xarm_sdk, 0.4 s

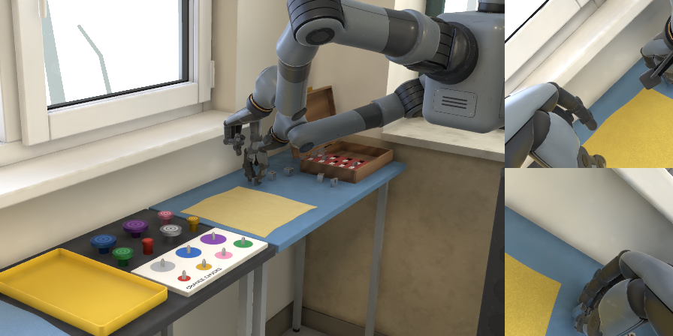R 632 113 25, 4 0 -100, 100 -5 4, 11, tips 17 33 124, 25 61 125, 6 60 125, -13 40 67. L 520 292 159, 1 0 -100, -100 0 -1, 19, tips 16 -22 124, 26 -71 125, 6 -44 75, -13 -40 67. Base. Camera -543 1459 618, 63 -71 -30, -74 -67 3
right.set_servo_cartesian([632.4, 112.5, 25.4, 177.8, 0.0, 87.4])
right.set_gripper_position(100)
right.move_thumb(17.1, 32.7, 123.7)
right.move_index(24.7, 60.6, 125.1)
right.move_middle(5.6, 60.5, 124.7)
right.move_ring(-13.1, 40.0, 66.8)
left.set_servo_cartesian([519.6, 291.9, 159.1, -179.3, 0.3, -90.2])
left.set_gripper_position(164)
left.move_thumb(16.3, -22.2, 123.6)
left.move_index(25.7, -70.5, 125.0)
left.move_middle(5.6, -43.8, 74.8)
left.move_ring(-13.1, -40.3, 66.9)
base.move(0.0, 0.0, 0.0)

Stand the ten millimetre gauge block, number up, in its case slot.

right.set_servo_cartesian([632.4, 112.4, 25.5, 177.8, 0.0, 87.4])
right.set_gripper_position(58)
right.move_thumb(17.0, 29.7, 123.7)
right.move_index(23.4, 51.4, 125.1)
right.move_middle(5.6, 53.0, 124.6)
right.move_ring(-13.1, 40.3, 67.3)
left.set_servo_cartesian([519.6, 291.7, 159.1, -179.2, 0.3, -90.2])
left.set_gripper_position(161)
left.move_thumb(16.4, -22.0, 123.6)
left.move_index(25.6, -70.6, 124.9)
left.move_middle(5.6, -44.0, 74.5)
left.move_ring(-13.2, -39.8, 66.7)
